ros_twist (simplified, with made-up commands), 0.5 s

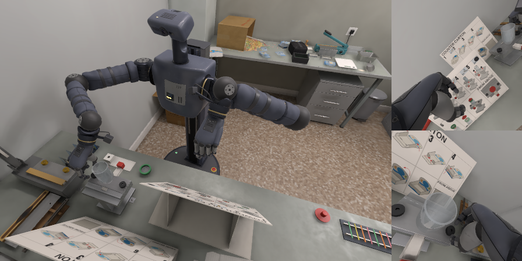R 610 -96 167, 0 0 -100, 100 -1 0, 13, tips 12 27 124, 15 66 125, 7 43 65, -9 42 57, -22 41 52. L 400 300 314, 0 0 -100, -100 0 0, 18, tips 16 -24 124, 15 -70 125, 6 -44 74, -10 -40 66, -21 -39 60. Base. Camera 753 460 811, -62 -33 -72, -48 88 0

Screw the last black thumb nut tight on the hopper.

right_twist: {linear: {x: -0.003, y: 0.008, z: 0.007}, angular: {x: 0.01, y: -0.01, z: 0.41}}
right_gripper: {position: 0.020}
right_thumb: {thumb_x: 0.000, thumb_y: -0.001, thumb_z: 0.002}
right_index: {index_x: -0.002, index_y: 0.002, index_z: 0.002}
right_middle: {middle_x: 0.000, middle_y: 0.004, middle_z: 0.015}
right_ring: {ring_x: 0.001, ring_y: -0.004, ring_z: 0.011}
right_little: {little_x: 0.002, little_y: -0.003, little_z: 0.008}
left_twist: {linear: {x: 0.000, y: 0.000, z: 0.000}, angular: {x: 0.00, y: 0.00, z: 0.00}}
left_gripper: {position: 0.018}
left_thumb: {thumb_x: 0.000, thumb_y: 0.000, thumb_z: 0.000}
left_index: {index_x: 0.000, index_y: 0.000, index_z: 0.000}
left_middle: {middle_x: 0.000, middle_y: 0.000, middle_z: 0.000}
left_ring: {ring_x: 0.000, ring_y: 0.000, ring_z: 0.000}
left_little: {little_x: 0.000, little_y: 0.000, little_z: 0.000}
cmd_vel: {linear: {x: 0.000, y: 0.000}, angular: {z: 0.000}}
